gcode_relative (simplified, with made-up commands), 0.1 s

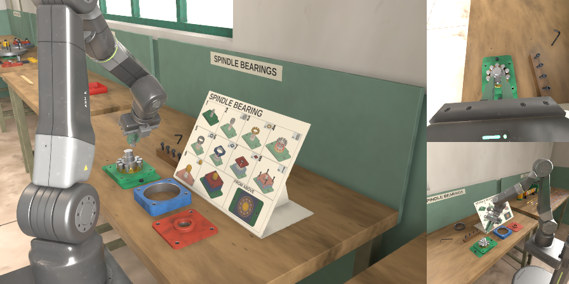R 371 356 136, 0 64 -77, 100 1 0, 14. Base. Camera -70 -740 576, 52 77 -37, 82 -57 -2

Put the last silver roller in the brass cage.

G91 G1 X0.1 Y0.8 Z-4.4 A0.0 B0.0 C0.0 S0.0
